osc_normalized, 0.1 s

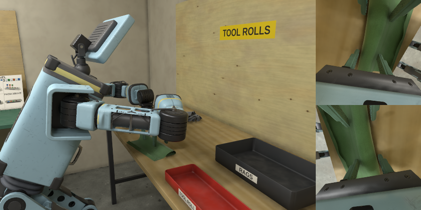R 457 -87 37, -3 19 -98, 99 15 0, 56. L 443 18 35, 2 -17 -99, -99 -13 1, 53. Base. Camera 11 -1136 501, 37 90 -24, 92 -39 -2

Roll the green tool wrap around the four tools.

[0.004, 0.000, -0.024, 0.000, 0.000, 0.000, -0.01, -0.001, -0.006, -0.022, 0.000, 0.000, 0.000, 0.04, 0.000, 0.000, 0.000]
